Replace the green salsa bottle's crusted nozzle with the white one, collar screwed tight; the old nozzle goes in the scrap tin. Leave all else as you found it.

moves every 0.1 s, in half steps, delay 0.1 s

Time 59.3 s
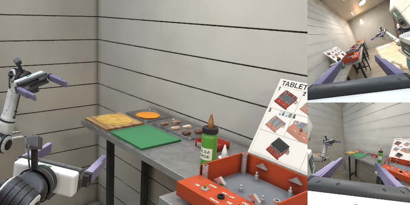C513 R456583464518507598597512481128e401640396 L404576603571507430431525433128e337643639

hold
R500496500 L500498500
R500488500e500488500 L500488500e500488500
R500478500e499478502 L500478500e500478500
R500470500e499468502 L500468500e498468499
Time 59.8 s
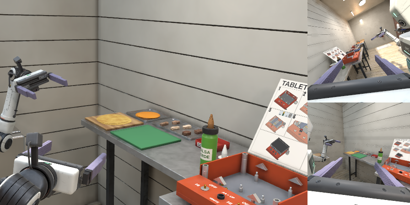C513 R456581464518507598597512481128e401639396 L404574603571507430431525433128e337642640

R500460500e500460500 L500460500e500460500
R500452500e503452499 L500452500e501452503
R500446500e504450498 L500448500e501448505
R500452500e503454499 L500452500e501454503
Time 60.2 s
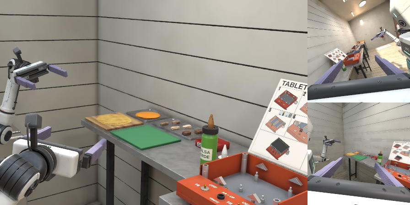C513 R456571464518507598597512481128e401630396 L404564603571507430430525433128e337633640

R500460500e500460500 L500458500e500458500
R500462500e500460500 L500460500e500460500
R500462500e500462500 L500462500e500462500
R500460500e500462500 L500460500e500462500
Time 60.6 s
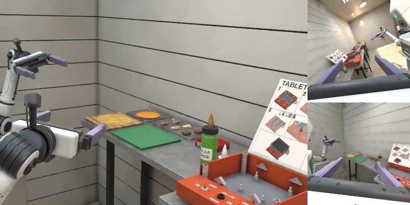C513 R456562464518507598597512481128e402620395 L404554603571507430430525433128e337623640

R500462500e500462500 L500462500e501462498
R500460500e500460500 L500462500e500462500
R500462500e500462500 L500464500e500464500
R500464500e497464501 L500464500e500464500
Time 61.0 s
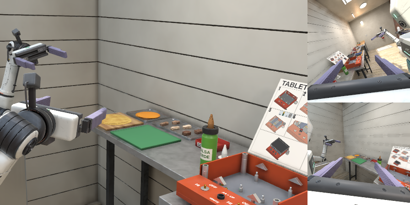C513 R456553464518507598597512481128e402611395 L404546603571507430431525433128e337614640

R500464500e497464501 L500462500e500462500
R500462500e499462502 L500462500e500462500
R500460500e500462500 L500460500e500460500
R500460500e500462500 L500460500e500460500
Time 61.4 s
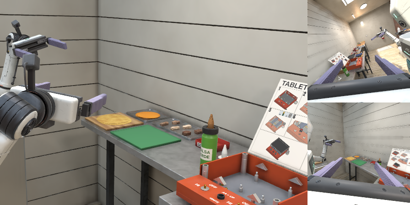C513 R456544464518507598597512481128e401603395 L404537603571507430431525433128e337606640

R500460500e500462500 L500460500e500460500
R500462500e500462500 L500462500e500462500
R500464500e497464501 L500464500e500464500
R500470500e496468502 L500470500e498470496
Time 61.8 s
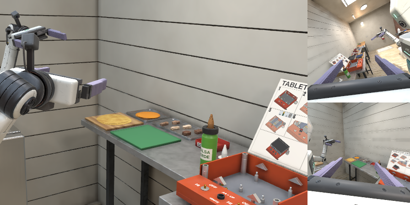C513 R456536464518507598597512481128e402594395 L404529603571507430431525433128e337597640

R500482500e493478503 L500482500e499480495
R500492500 L500492500
hold
hold
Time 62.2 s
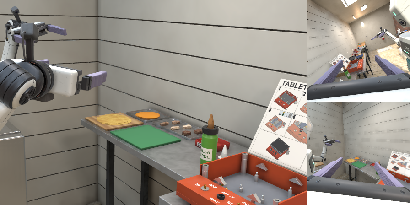C513 R456532464518507598597512481128e401589396 L404525603571507430431525433128e337592639

R500498500
hold
hold
B505500500
B514500499
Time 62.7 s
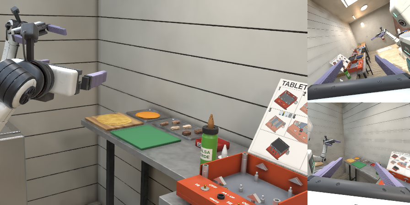C513 R456532464518507598597512481128e401589396 L404525603571507430431525433128e337592640

B525500497
B535500496
B543500496
B551500496
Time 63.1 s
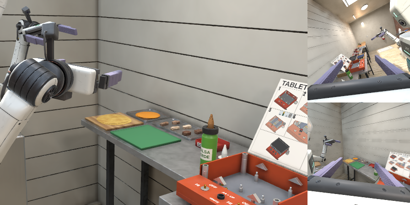C513 R467532468519507598597512480128e409589399 L416525608570507429430526433128e347592644

B557500495
B562499494
B565499493
B566500493
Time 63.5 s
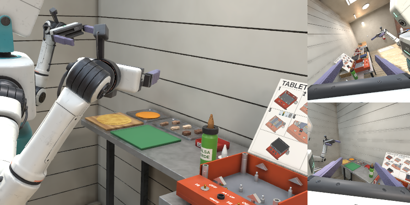C513 R490532477521507598597512478128e430589409 L441525618569507428429525434128e372592654

B565500494
B562500494
B558499494
B553499495
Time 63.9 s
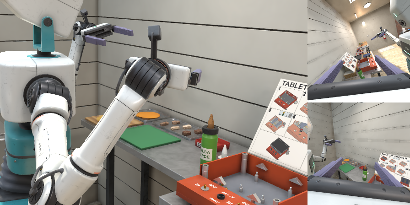C513 R515532487523507597596512477128e454589420 L470525628567507426428525436128e401592666

B546500496
B538500496
B529500497
B519500498
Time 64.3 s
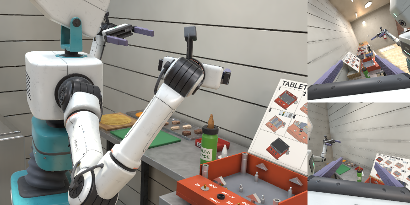C513 R532532493524507597596512475128e472589427 L489525635566507426427525437128e422592674

B508500500
hold
hold
hold
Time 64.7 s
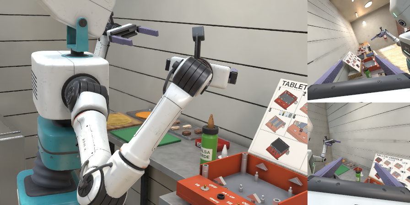C513 R535532494524507597596512475128e476589429 L492525636566507425427525437128e427592676

hold
hold
hold
hold
Re510508506
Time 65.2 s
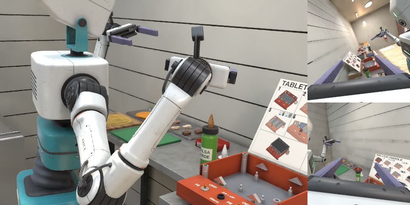C513 R535532493524507597596512475128e476589428 L492525636566507426427525437128e427592676

Re524516515
Re531518519
Re532514520
Re533516522
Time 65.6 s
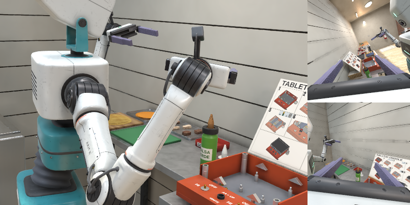C513 R535532494524507597596512475128e480592431 L492525636566507426427525437128e427592676

Re535516524
Re535512524
Re536512526
Re538512530
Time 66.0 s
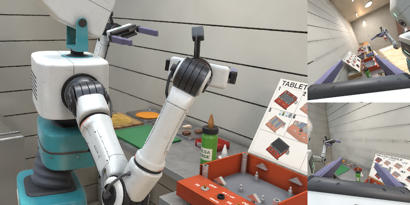C513 R535532494524507597596512475128e488595436 L492525636566507426427525437128e427592676

R502504504502498508462e528510524 L507508497499498502467
R509510512508496521500 L520520491498496508500
R516518524514494539500 L533534485497496512500
R521526534520490556500 L542546481498494515500
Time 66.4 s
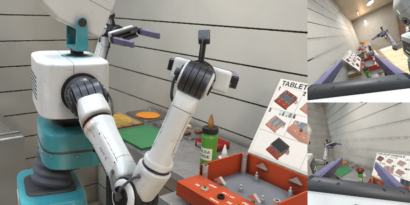C513 R536534496521505598594524478128e493598441 L495528635568509427427522435118e427593675

R525532548520484571500 L550556476497492517500
R525538562518478581500 L553562474497490520500
R524538576514474585500 L554568472499490521500
R521538588505470587500 L555572468499490521500
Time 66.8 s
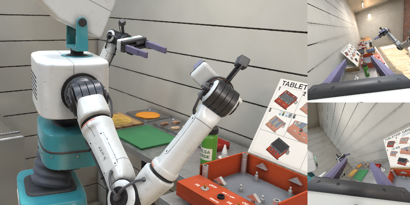C513 R542541508505500600567574497090e491600441 L506541629570517431429511430095e426597674

R513534594497468582500e533460492 L552570468499490518500e506518487
R507530593487468572500e548452499 L544566470501492514500e507518488
R502526590479468565500e561448511 L538562472502492513500e506514490
R495526588471472560500e568454530 L535558470502492513500e506512490
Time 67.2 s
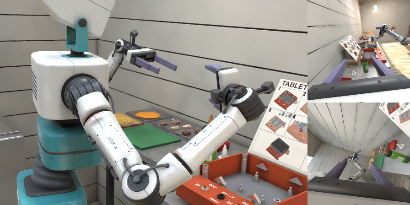C513 R544549528480501598513599501090e498592440 L517556622572526435433502426095e426600671

R491526588464474555500e575466550 L533558469502494513500e509512489
R486530592453476554500e581468570 L534562467504496512500e511514486
R481536601438478551500e586458590 L536570464504494512500e513516482
R479540600425484546500e582446599 L537576459505494510500e514520481
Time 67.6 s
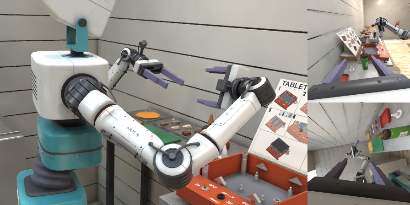C513 R542555549456517588472591469090e515584452 L525570615572534439436497423095e429603668

R480546591416494538500 L536578456505496510500e516522477
R485550578411506528500 L533576454506496509500e518522474
R497552563409520515500 L529576452508498507500e516524470
R508550549411532504500 L527574448508500507500
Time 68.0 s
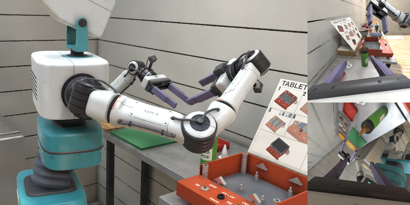C513 R538566568445554564453543423090e530570474 L533587605571542444439496421095e432608663

R518546536416542496500 L523572446508500507500
R529540525421552487500e508414568 L520570449507500504500
R540532515428558480500e496412556 L517564452506502501500
R546522505437562473500e489410552 L514554457506502501500
